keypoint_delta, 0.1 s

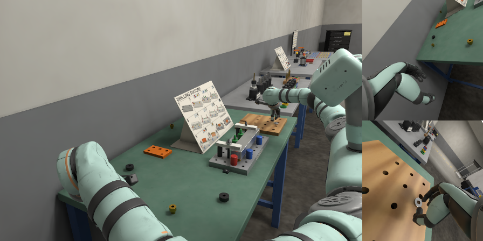R 516 545 1418, 0 100 0, 71 0 71, 9, tips 14 25 90, 14 55 92, 5 37 60. L -207 396 478, 0 100 0, 49 0 -87, 40, tips 13 -13 105, 20 -66 105, 6 -66 105. Base. Camera 589, -1 34 94, 100 4 0

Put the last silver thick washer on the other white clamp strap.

R497498497504499503496499495t500503500i500495500m500501502 L500500500502500495498500503t500501500i500500500m500500500 B500500500
